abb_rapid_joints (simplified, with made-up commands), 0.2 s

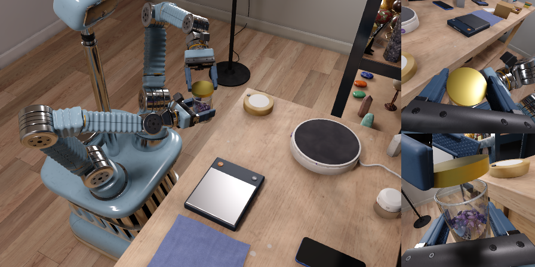R joints -59 -10 -18 138 119 18 38, 355 80 861, 44 88 -17, 89 -45 0, 70. L joints -41 -25 -7 114 8 46 148, 351 72 955, 49 -72 -48, -83 -56 0, 73. Torso joints 243. Camera 804 -837 1743, -32 63 -70, 89 46 1
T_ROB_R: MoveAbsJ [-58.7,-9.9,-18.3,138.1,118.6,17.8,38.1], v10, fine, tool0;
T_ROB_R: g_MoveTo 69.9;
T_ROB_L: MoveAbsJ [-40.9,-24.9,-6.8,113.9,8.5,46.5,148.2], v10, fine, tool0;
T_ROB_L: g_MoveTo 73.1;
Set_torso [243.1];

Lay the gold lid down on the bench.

T_ROB_R: MoveAbsJ [-58.7,-11.7,-18.3,138.8,117.8,16.5,38.8], v40, fine, tool0;
T_ROB_R: g_MoveTo 60.5;
T_ROB_L: MoveAbsJ [-40.7,-23.3,-6.8,112.6,8.5,46.0,148.3], v40, fine, tool0;
T_ROB_L: g_MoveTo 63.2;
